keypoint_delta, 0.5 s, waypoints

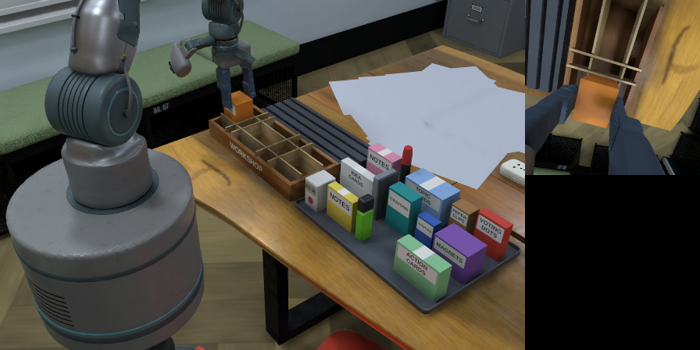R -107 692 1299, -1 100 0, -83 0 -56, 51. Base. Camera 1556, -2 58 82, 100 3 0

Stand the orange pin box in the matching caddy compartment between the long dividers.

R500512499496500500504500504 B500500500
